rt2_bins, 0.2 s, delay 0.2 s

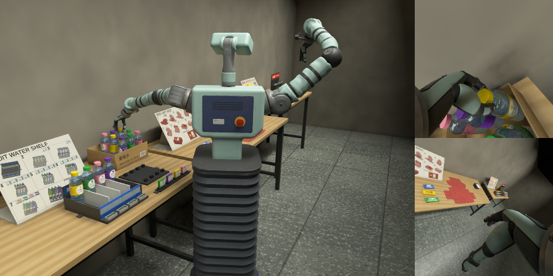R 382 -409 612, 0 0 -100, 100 0 0, 81, tips 13 -10 103, 18 89 104, 3 90 105. L 497 696 150, 0 0 -100, -17 -99 0, 21, tips 13 -21 104, 18 -56 105, 4 -54 105. Base. Camera -1565 -8 759, 95 6 -30, 7 -100 0

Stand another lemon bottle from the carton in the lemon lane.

0 128 128 128 128 128 128 0 128 128 128 128 128 128 128 128 128 128 128 156 128 128 128 235 128 128 128 128 128 128 128 128 128 128 128 128
